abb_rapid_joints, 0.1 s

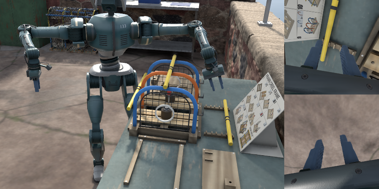R joints 91 108 -103 125 82 -80 -71, 263 -462 121, 2 0 -100, 100 -4 2, 34. L joints 108 62 -122 76 80 -74 -6, 526 532 171, 14 34 -93, -35 -86 -37, 37. Torso joints 401. Base. Camera 1898 -184 826, -88 18 -43, 20 98 2
T_ROB_R: MoveAbsJ [91.5,108.2,-103.4,124.5,82.4,-79.6,-70.6], vmax, fine, tool0;
T_ROB_R: g_MoveTo 33.9;
T_ROB_L: MoveAbsJ [108.1,62.0,-121.8,76.2,80.1,-73.8,-6.2], vmax, fine, tool0;
T_ROB_L: g_MoveTo 36.7;
Set_torso [400.8];
Set_base [0.0,0.0,0.0];

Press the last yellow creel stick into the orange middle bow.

T_ROB_L: MoveAbsJ [101.3,60.2,-121.3,69.7,80.6,-67.3,-8.4], vmax, fine, tool0;
Set_base [0.0,0.1,0.0];
